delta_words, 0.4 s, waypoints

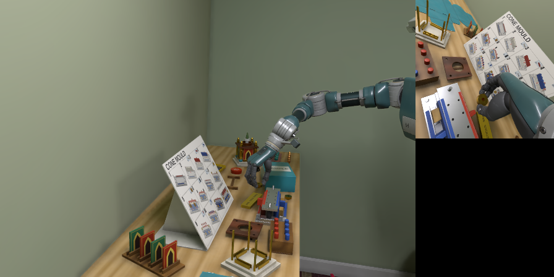R 205 490 1332, 0 100 0, -92 0 -39, 22, tips 15 27 124, 24 63 126, 6 64 125, -10 43 56, -22 42 51. Base. Camera 617, 1 24 97, 100 -3 0

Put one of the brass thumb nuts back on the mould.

R right 30 near 66 ccw 14 close 15t501513497i499493498m500494498r500500500l500500500 B500500500
